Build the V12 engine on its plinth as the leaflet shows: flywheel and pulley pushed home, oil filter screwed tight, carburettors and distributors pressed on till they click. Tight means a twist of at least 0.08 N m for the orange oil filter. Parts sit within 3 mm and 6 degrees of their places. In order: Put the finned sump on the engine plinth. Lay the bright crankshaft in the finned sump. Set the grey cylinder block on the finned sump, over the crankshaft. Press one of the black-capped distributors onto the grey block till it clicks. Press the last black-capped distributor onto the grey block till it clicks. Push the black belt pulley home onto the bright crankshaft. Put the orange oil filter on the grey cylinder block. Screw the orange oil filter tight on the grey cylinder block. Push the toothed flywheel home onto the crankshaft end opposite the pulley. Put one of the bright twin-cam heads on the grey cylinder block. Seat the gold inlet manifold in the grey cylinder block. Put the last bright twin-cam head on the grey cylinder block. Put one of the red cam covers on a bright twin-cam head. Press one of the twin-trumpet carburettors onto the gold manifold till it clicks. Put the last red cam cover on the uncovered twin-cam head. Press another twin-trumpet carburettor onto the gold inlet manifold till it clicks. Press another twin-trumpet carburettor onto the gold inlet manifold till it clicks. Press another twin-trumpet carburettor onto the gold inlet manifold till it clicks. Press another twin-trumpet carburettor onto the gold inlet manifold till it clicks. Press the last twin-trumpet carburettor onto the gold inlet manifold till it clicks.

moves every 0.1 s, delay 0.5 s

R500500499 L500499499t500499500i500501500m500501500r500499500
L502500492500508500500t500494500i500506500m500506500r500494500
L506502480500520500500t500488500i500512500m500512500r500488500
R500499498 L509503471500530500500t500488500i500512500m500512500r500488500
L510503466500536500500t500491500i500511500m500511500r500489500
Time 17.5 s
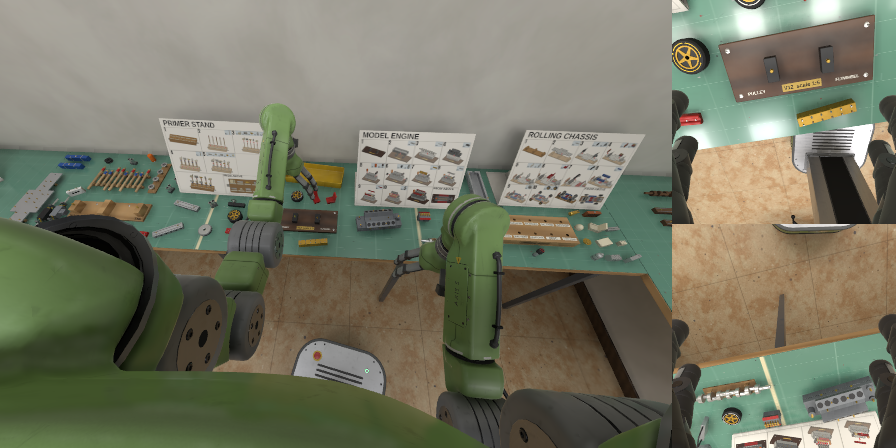C560 R559651301500600500404500527126t518426647i518574647m482574647r482426647e552616229 L467661382500600500596500473126t518574647i518426647m482426647r482574647e461618307

L510504464500539500500t500494500i500511500m500511500r500489500
L510504463499540500500t500495500i500511500m500511500r500489500
L510504464499540500500t500495500i500511500m500511500r500489500
L511505464499539500500t500494500i500504500m500504500r500496500
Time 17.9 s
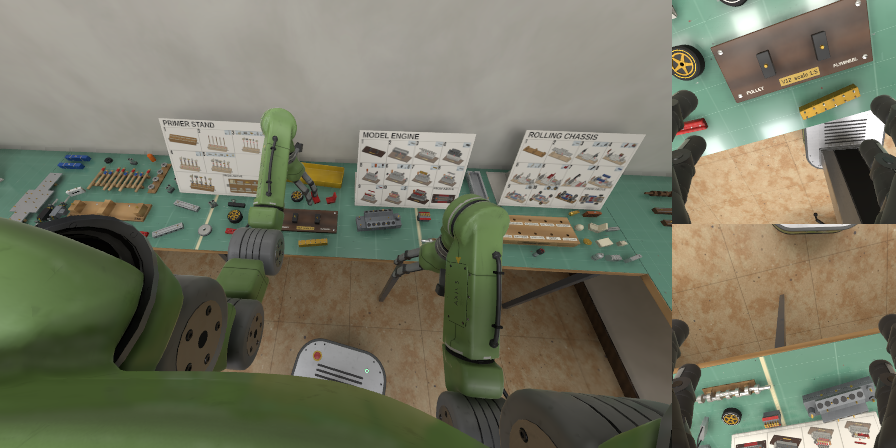C560 R559651301500600500404500527126t518426647i518574647m482574647r482426647e552616229 L469662375500600500586500449110t518563647i518437647m482437647r482563647e461621301

L511505464499539500500t500492500i500504500m500504500r500496500
L511505464499540500500t500492500i500503500m500503500r500497500
L510505465499539500500t500497500i500511499m500511499r500489499
L510505465499537500500t500502500i500502500m500502500r500498500
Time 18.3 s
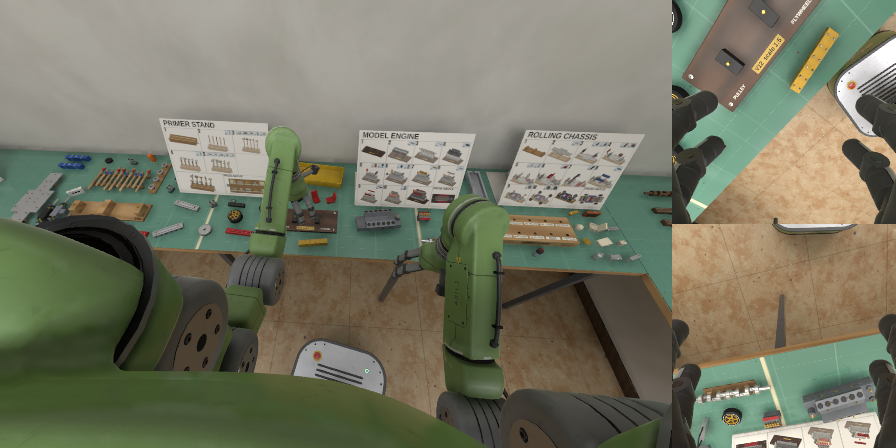C560 R559651301500600500404500527126t518426647i518574647m482574647r482426647e552616230 L473663360500600501543501410091t518556647i518449647m482449647r482551647e462627288

L508504470499532500500t500501500i500501500m500501500r500499500
L507503476498526500500t500498499i500496500m500496500r500504500
L504502485499517500500t500496500
L501501493499507500500
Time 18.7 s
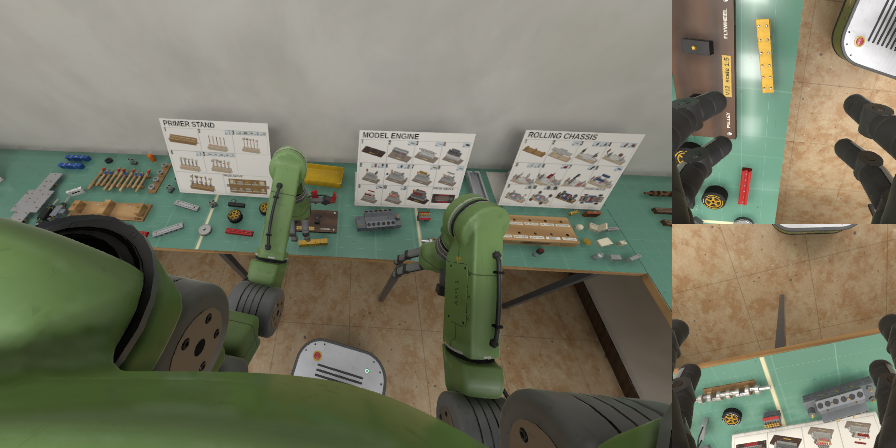C560 R559651301500600500404500527126t518426647i518574647m482574647r482426647e552616230 L477665347500600501493501400079t518548647i518453647m482453647r482547647e461630278

Lt500499500
hold
hold
B501498500
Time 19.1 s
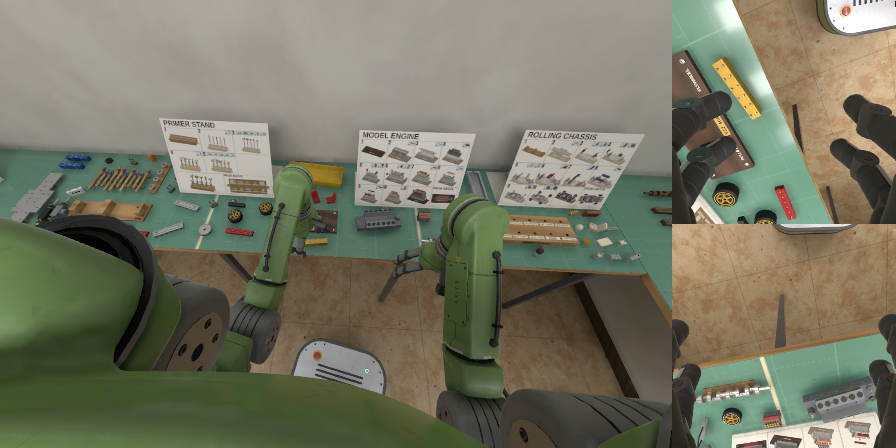C559 R559651302500600500404500527126t518426647i518574647m482574647r482426647e552616230 L480667335500600501450501413076t518547646i518455647m482455647r482545647e459633266

B503494501
B507489502
B511483503
B514476505
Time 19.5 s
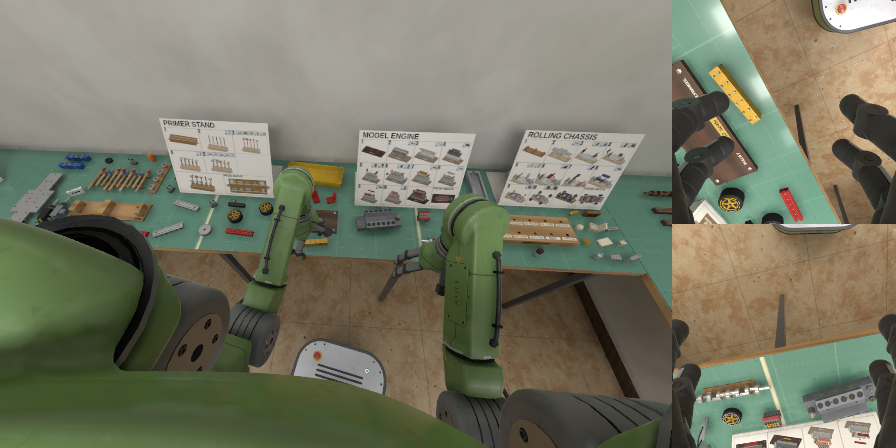C560 R559651302500600500404500527126t518426647i518574647m482574647r482426647e552616230 L480667335500600500449500414076t518546647i518454646m482454646r482546646e459632266

L504500501 B517471506
B521466506
B524461507
B526457508
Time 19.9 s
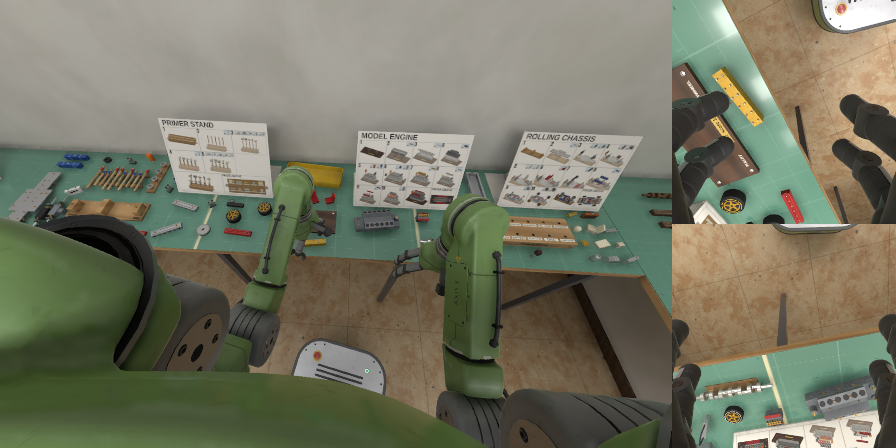C559 R559650302500600500404500527126t518426647i518574647m482574647r482426647e553616231 L481667335501600500449500414076t518546646i518454646m482454646r482546646e461632267

B528453509
B530449510
B533446510
B535443511
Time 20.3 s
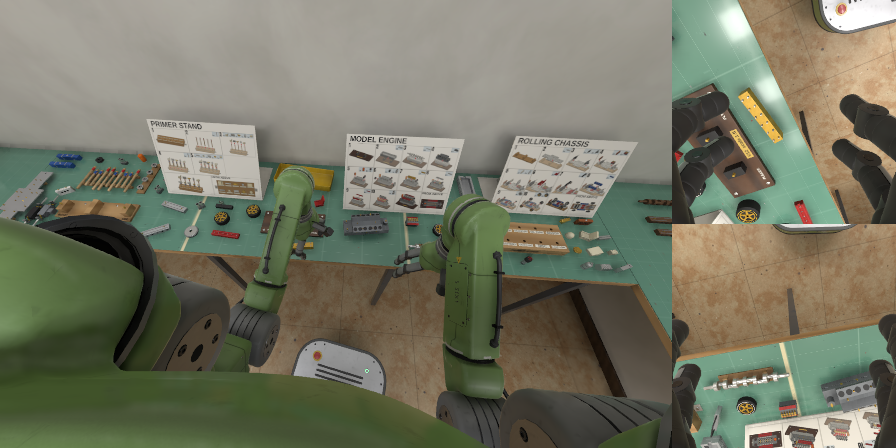C559 R559651302500600500404500527126t518426647i518574647m482574647r482426647e552616230 L481667335500600500449500414076t518546646i518454646m482454646r482546646e460632266

B536441511
B537439512
B537438512
B538437512
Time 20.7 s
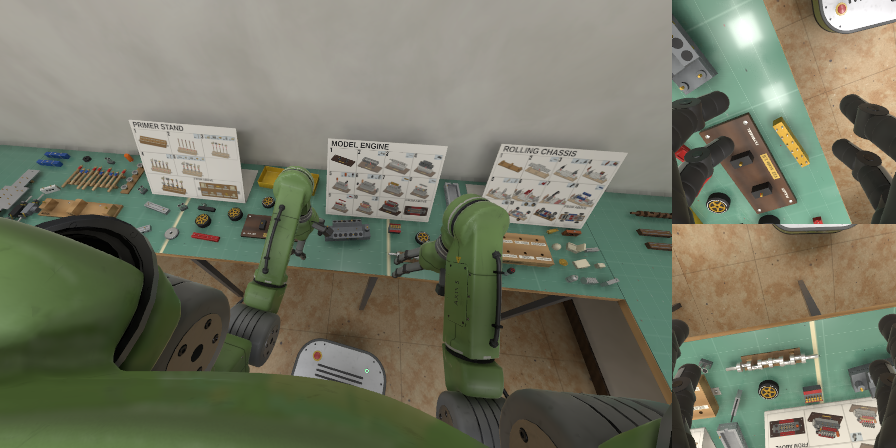C559 R559650302500600500404500527126t518426647i518574647m482574647r482426647e553616230 L481667335500600500449500414076t518546646i518454646m482454646r482546646e460632267

B538437511
B538438511
B537439512
B536441512
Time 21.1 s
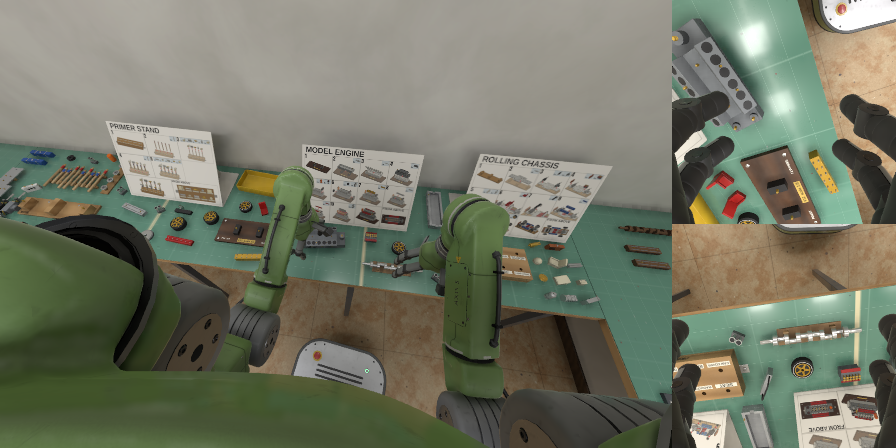C560 R559651302500600500404500527126t518426647i518574647m482574647r482426647e548616229 L480667335500600500449500414076t518546646i518454646m482454646r482546646e456632265

B535443511
B533446510
B531448509
B529452509
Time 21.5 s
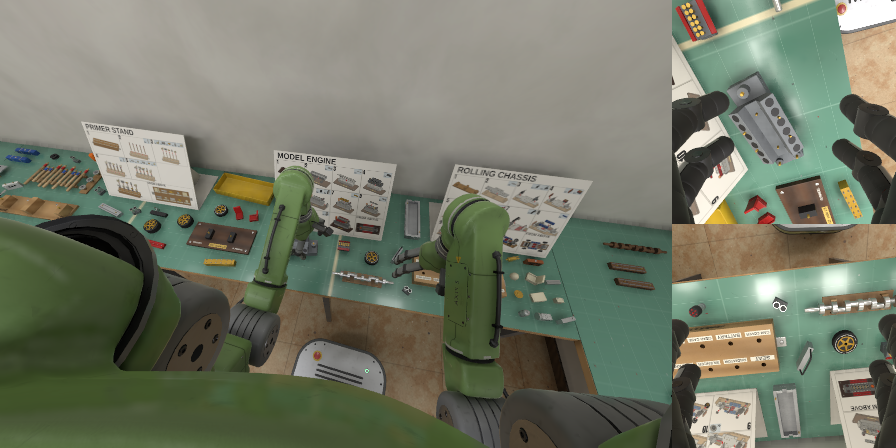C560 R558651302500600500404500527126t518426647i518574647m482574647r482426647e551616230 L480667335500600500449500414076t518546646i518454646m482454646r482546646e459632266

B526457508
B523461507
B521465507
B518471506
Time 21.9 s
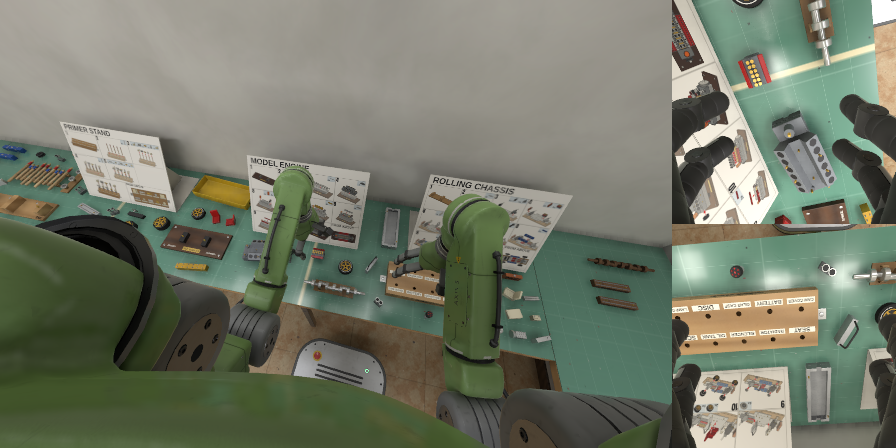C560 R558651301500600500404500527126t518426647i518574647m482574647r482426647e551616230 L480667334500600500449500414076t518546646i518454646m482454646r482546646e459632266

B514476504
B511481503
B507487503
B504494502
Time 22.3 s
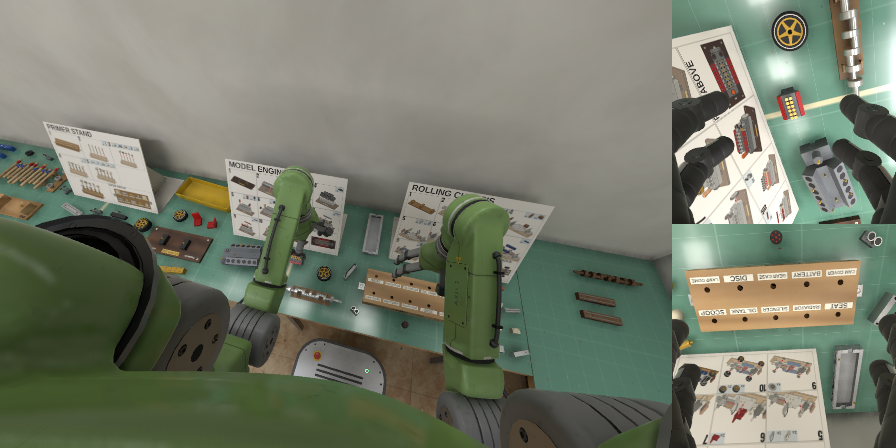C560 R558651301500600500404500527126t518426647i518574647m482574647r482426647e551616230 L480667334500600500449500414076t518546646i518454646m482454646r482546646e458632266

hold
hold
hold
hold
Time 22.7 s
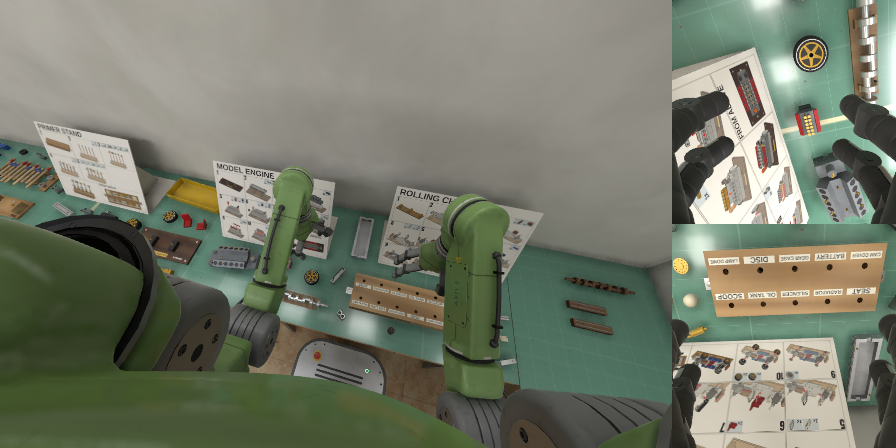C560 R558651301500600500404500527126t518426647i518574647m482574647r482426647e550616229 L480667334500600500449500414076t518546646i518454646m482454646r482546646e457632265

hold
hold
hold
hold
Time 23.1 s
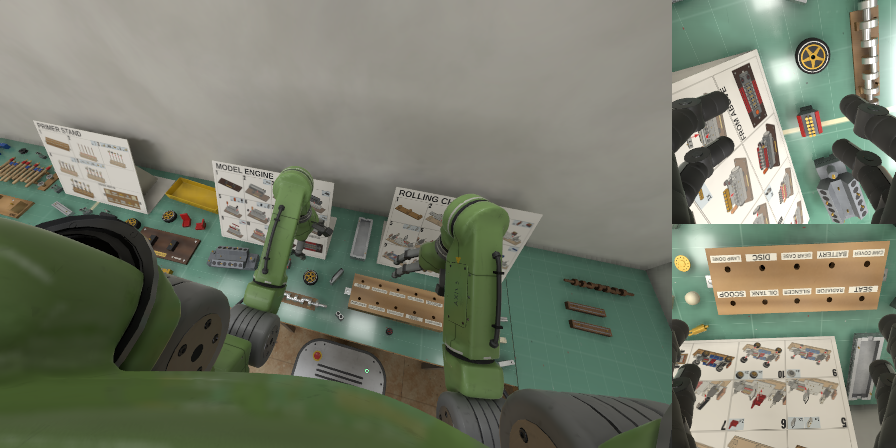C560 R559651301500600500404500527126t518426647i518574647m482574647r482426647e552616230 L480667335500600500449500414076t518546646i518454646m482454646r482546646e460632266

hold
L513508503501511499500t500497500i500503500m500503500r500497500
L529517509502522498500i500504500m500504500r500496500e506512509
L539523513503528497500t500489499i500516499m500516499r500484499
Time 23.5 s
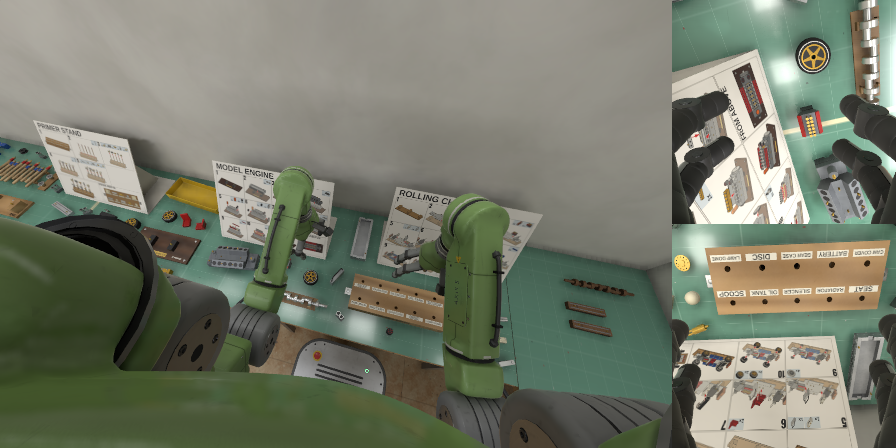C560 R558651302500600500404500527126t518426647i518574647m482574647r482426647e551616230 L480667335500600500449500414076t518546646i518454646m482454646r482546646e459632266

L543526514503532497500t500497500i500503500m500503500r500497500e510510512
L544526514504534496500t500491499i500512499m500512499r500488499
L543526514503534495500t500503501i500495501m500495501r500505501
L542526517502534495500
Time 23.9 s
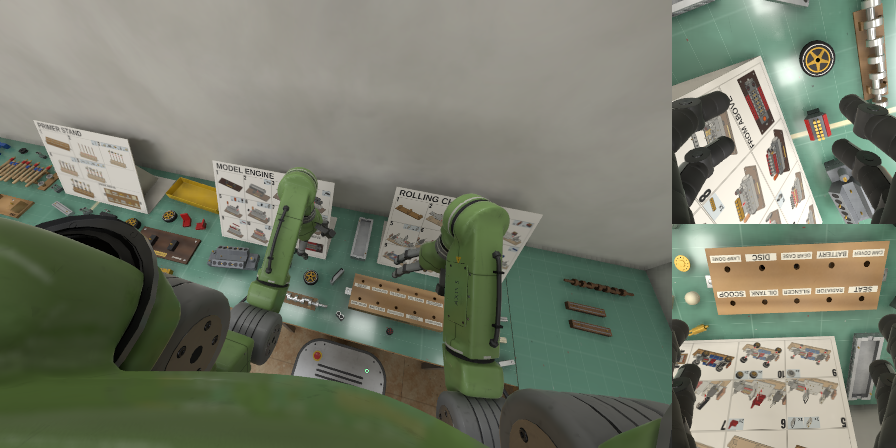C559 R559650302500600500404500527126t518426647i518574647m482574647r482426647e552616230 L485670336501600500440501420074t518545646i518455646m482455646r482545646e460634267

L540526521502534494500
L536525526502534494500i500497500m500497500r500503500
L530523529501532495500
L522518527501526495500
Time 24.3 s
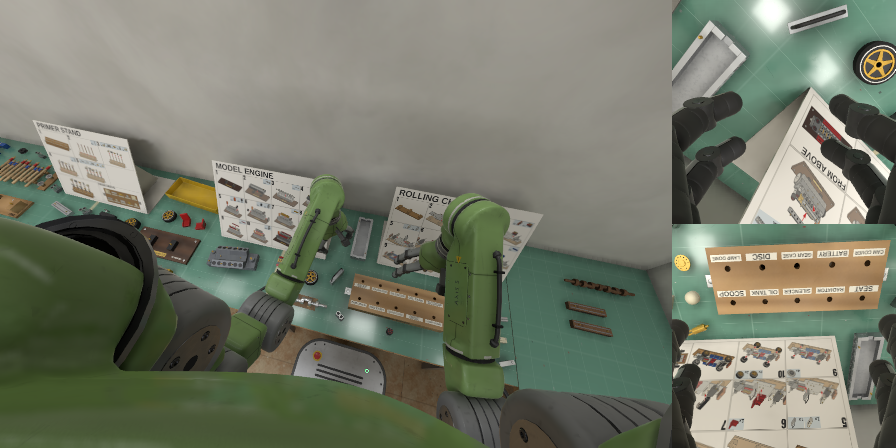C560 R558650302500600500404500527126t518426647i518574647m482574647r482426647e552615230 L505682343507600502408507462055t518536646i518466646m482466646r482534646e466639275

L514513522501519496500
L506506512501510498500
L501501503
hold
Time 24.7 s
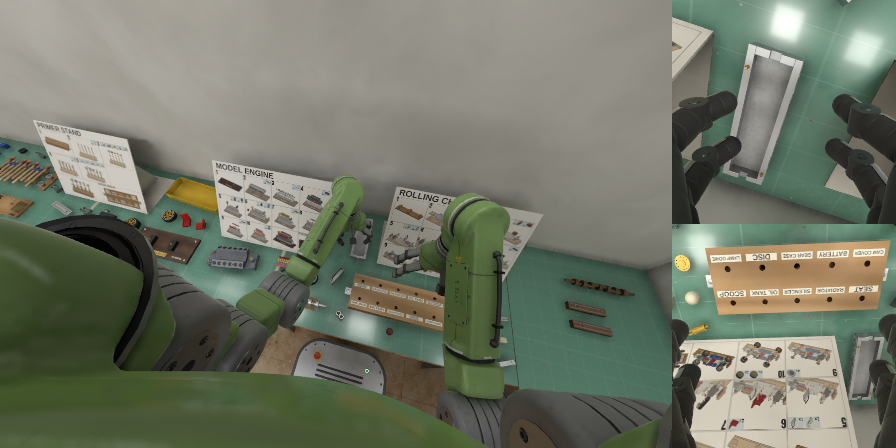C560 R559650301500600500404500527126t518426647i518574647m482574647r482426647e552615230 L521693353513599497402514511066t518541647i518459647m482459647r482541647e474637288

hold
hold
hold
L504511502501499504500t500505500i500495500m500495500r500505500
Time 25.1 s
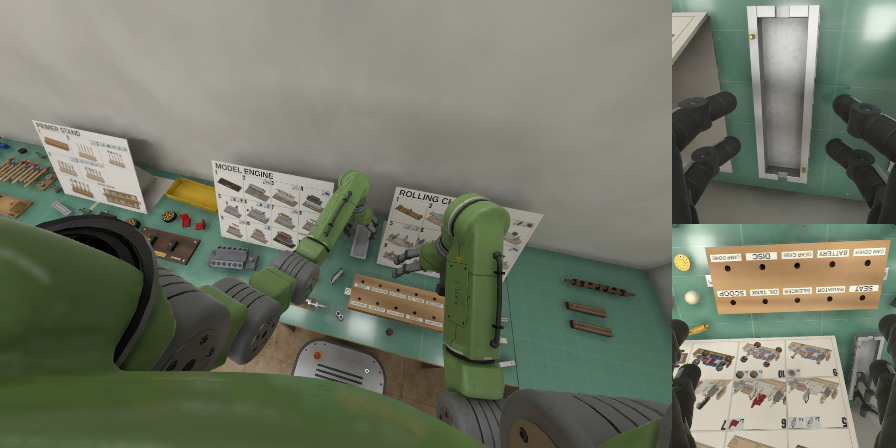C560 R558650301500600500404500527126t518426647i518574647m482574647r482426647e551615229 L525697359516599494405517528066t518541647i518459647m482459647r482541647e477634295

L508521503502498507500
L507522502502499506500
L504518501502499503500
L501516500
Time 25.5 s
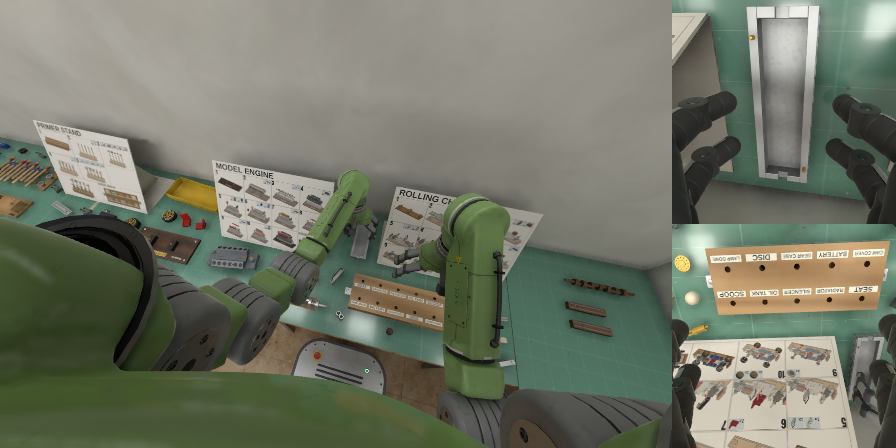C560 R558650301500600500404500527126t518426647i518574647m482574647r482426647e552615230 L525697359516599495405517528066t518541647i518459647m482459647r482541647e478635295

L500514499
L499509499
L499503499
L499500499500500500500r500501500
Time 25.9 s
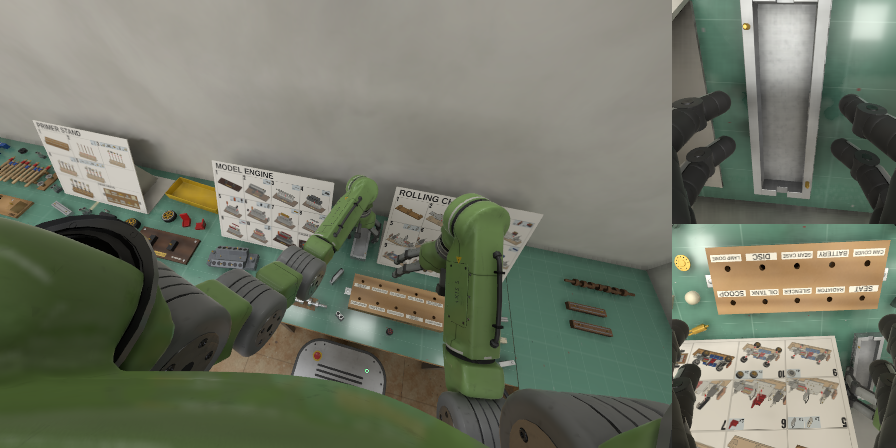C560 R558650301500600500404500527126t518426647i518574647m482574647r482426647e551615229 L527706360508600497404509526075t518546647i518455647m482455647r482545647e481633297

hold
Lt500498500i500502500m500502500r500498500
Lt500492500i500508500m500508500r500492500
Lt500489500i500512500m500512500r500488500
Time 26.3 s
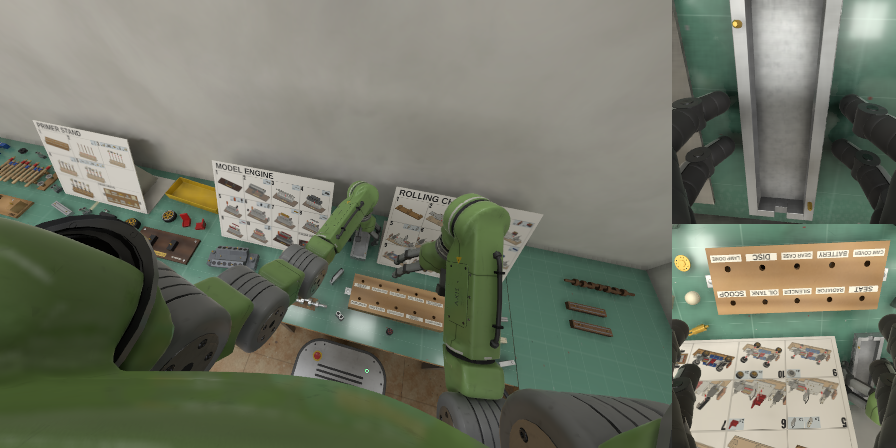C560 R558650301500600500404500527126t518426647i518574647m482574647r482426647e552615230 L528710361508600498404508526075t518546647i518455647m482455647r482545647e482633298

L500500499t500489500i500512500m500512500r500488500
Lt500498499i500504499m500504499r500497499
Lt500491498i500514497m500514497r500486498
Lt500482495i500526492m500526492r500474493
Lt500475493i500535489m500534489r500465489
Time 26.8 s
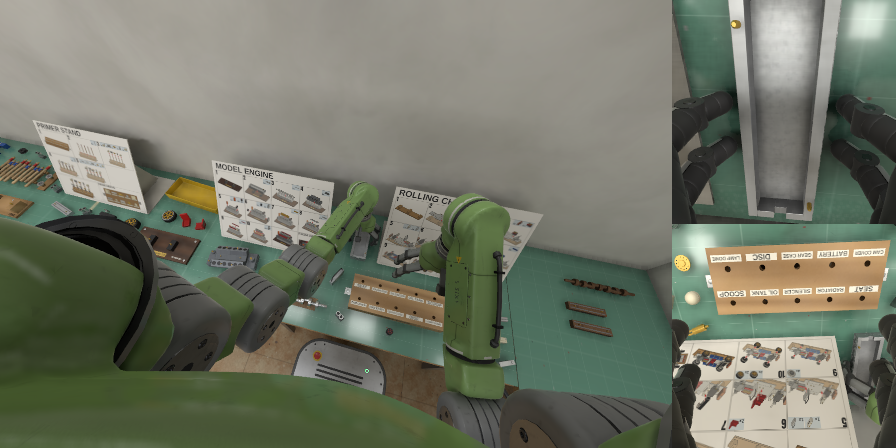C560 R558650301500600500404500527126t518426647i518574647m482574647r482426647e552615230 L528710361508600498404508526063t518539647i518461647m482461647r482540647e482633298

L499496499i500533489
L499484499t500478494i500531490m500531490r500468490
L498469497t500479494i500529491m500529491r500470491
L492461487t500480495i500528492m500528492r500471492
L486458477500500501500i500527492m500527492r500472492
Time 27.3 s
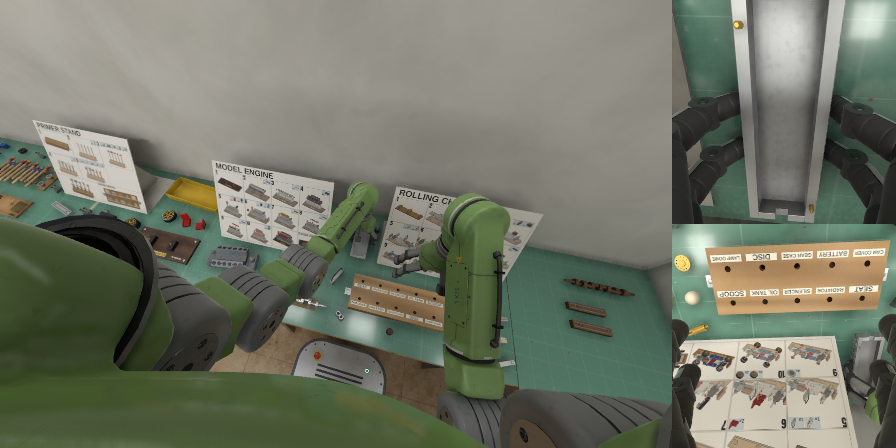C560 R558650301500600500404500527126t518426647i518574647m482574647r482426647e551615230 L528710360508600498404508526051t518534646i518467646m482467646r482534646e482633298

L482458471500501502500t500481495
L481459469500501502500i500526492m500526492
L481460469499500502500
L480460469499500503500
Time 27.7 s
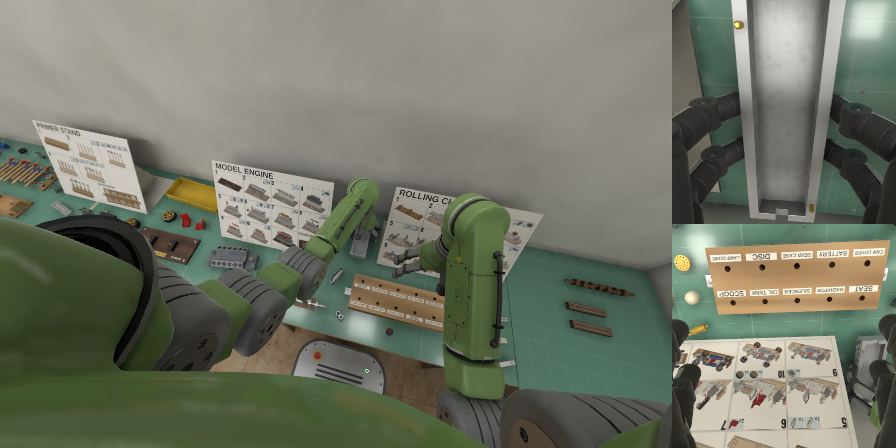C560 R558650301500600500404500527126t518426647i518574647m482574647r482426647e551615229 L527704360508600498404508526050t518534646i518468646m482468646r482534646e481633296

L475462471
L469466474499501503500
L459476481
L451486489500500503500
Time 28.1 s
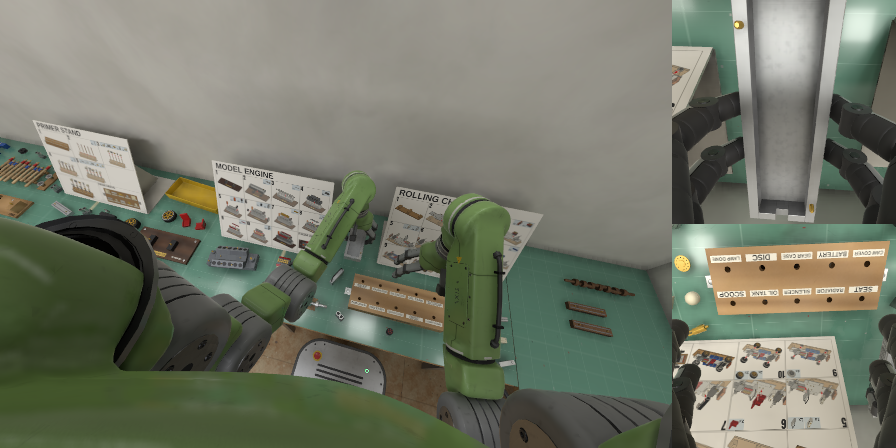C560 R558650301500600500404500527126t518426647i518574647m482574647r482426647e552615230 L519684347507600499404507527050t518534646i518468646m482468646r482534646e473636283

L448494495
L450498498499500502500
L459500499499500502500
L469500499500500503500
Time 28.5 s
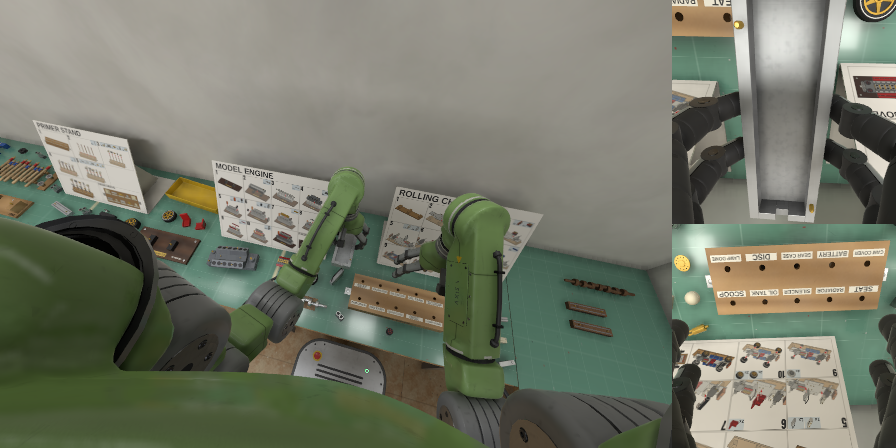C560 R558650301500600500404500527126t518426647i518574647m482574647r482426647e551615230 L508669336504600500404504527050t518534646i518468646m482468646r482534646e466633274

L483499499
L494499498500500501500
hold
Li500526493m500526493r500473492
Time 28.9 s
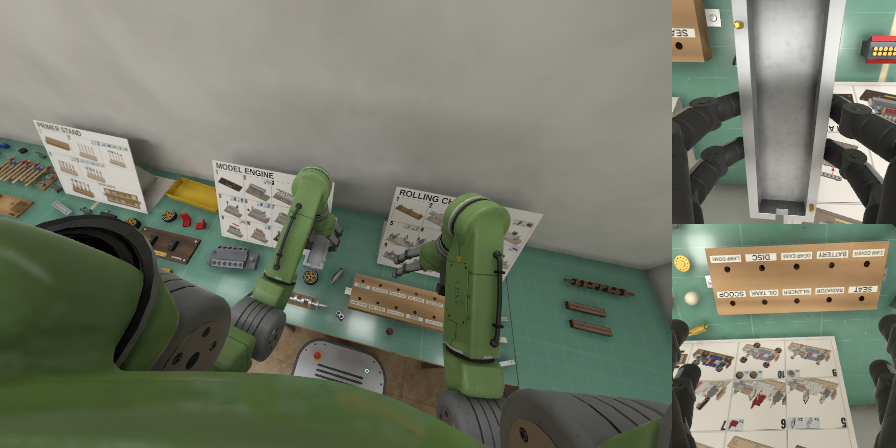C560 R559650302500600500404500527126t518426647i518574647m482574647r482426647e552615230 L489667335502600500404502527050t518534646i518468646m482468646r482534646e461632268

hold
hold
hold
hold
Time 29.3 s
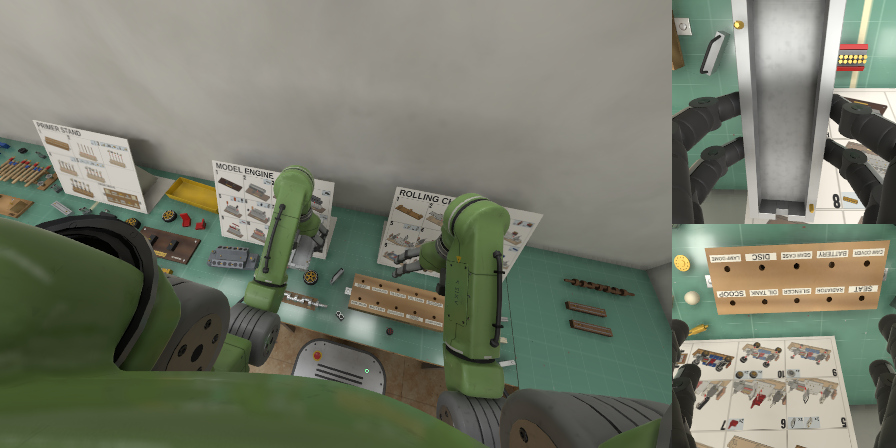C560 R559650302500600500404500527126t518426647i518574647m482574647r482426647e552615230 L480667335500600500404500527050t518534646i518468646m482468646r482534646e459632266

hold
B499502500
B495510500
B489520500
B483530501
B478539501
B474547501
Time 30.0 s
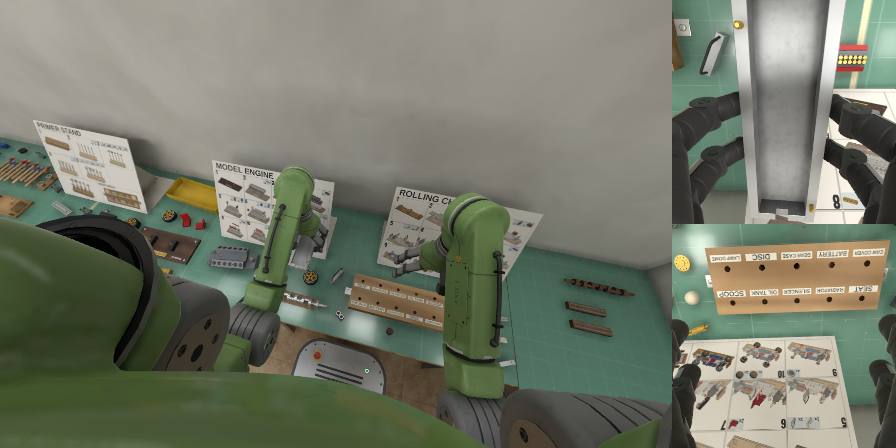C560 R559650302500600500404500527126t518426647i518574647m482574647r482426647e552615230 L480667335500600500404500527050t518534646i518467646m482468646r482534646e459632266

B471553501
B469556501
B469557501
B469556501
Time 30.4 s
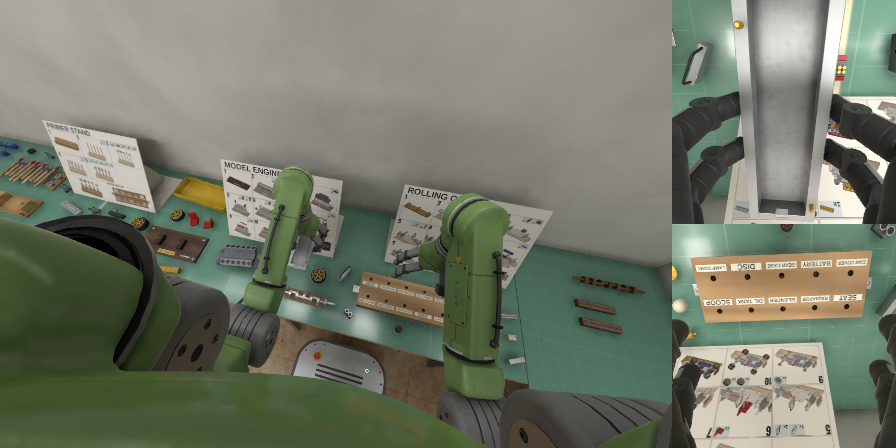C560 R557650301499600500404499527126t518426647i518574647m482574647r482426647e549615229 L479667334499600500404499527050t518534646i518467646m482468646r482534646e457632265

B470553501
B473549501
B477542501
B481534501
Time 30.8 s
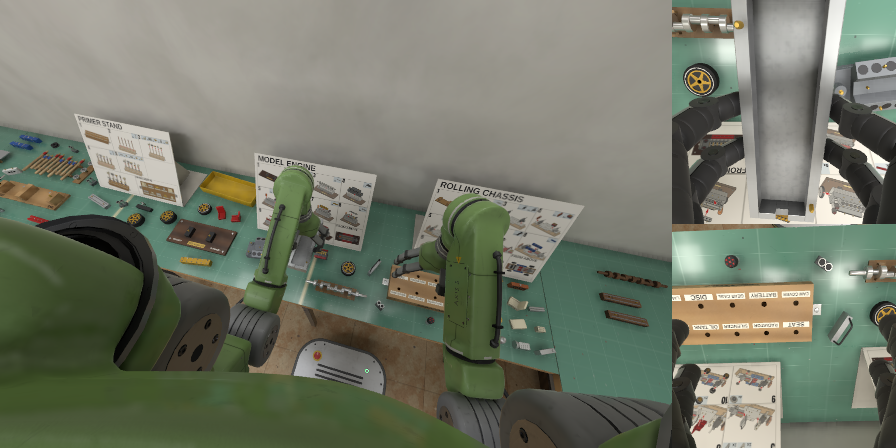C560 R559650301500600500404500527126t518426647i518574647m482574647r482426647e552615230 L481667335500600500404500527050t518534646i518467646m482468646r482534646e460632266

L503499500 B486525500
B492515500
hold
hold
